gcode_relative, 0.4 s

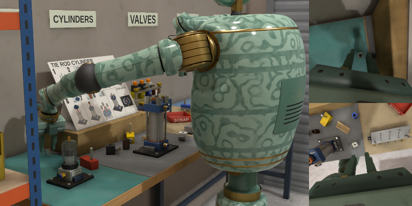R 420 -201 281, -1 0 -100, 20 -98 0, 25. L 632 346 33, 26 -6 -96, -24 -97 -1, 33. Base. Camera -669 1210 506, 65 -73 -20, -75 -66 0

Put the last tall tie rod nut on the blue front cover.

T2 G91 G1 X0.0 Y0.7 Z0.4 A0.0 B0.1 C0.2 S0.0
